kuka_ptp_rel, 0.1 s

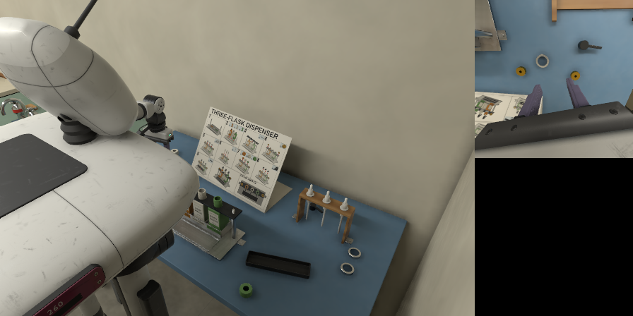R joints -84 104 97 78 75 87 -4, 658 429 131, -1 0 -100, -21 98 0, 48. Torso joints 628. Base. Camera -49 -482 852, 67 49 -56, 59 -81 -1

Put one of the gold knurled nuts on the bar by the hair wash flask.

PTP_REL {A1 1.71, A2 -1.33, A3 1.35, A4 -4.35, A5 0.50, A6 -0.70, A7 -3.54}
